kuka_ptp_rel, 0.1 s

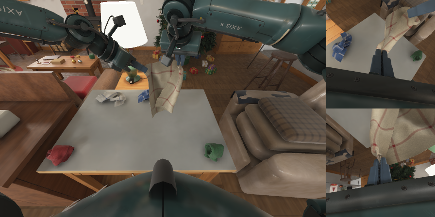R joints 106 20 -86 93 -110 97 -95, 550 -65 1129, 56 -15 -82, 26 97 0, 2. L joints 138 34 -141 104 -28 20 -33, 535 75 1108, 42 -63 -65, -84 -55 -1, 2. Torso joints 391. Base. Head 0 45. Camera 111 0 1321, 71 0 -71, 0 -100 0

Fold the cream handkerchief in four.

R: PTP_REL {A1 -0.67, A2 -0.07, A3 -0.47, A4 0.86, A5 -0.57, A6 -0.29, A7 1.07}
R: GRIP(3.1)
L: PTP_REL {A1 -0.96, A2 -0.50, A3 2.45, A4 -3.42, A5 -1.16, A6 5.99, A7 0.37}
L: GRIP(2.9)
SET_torso({t1 2.2})
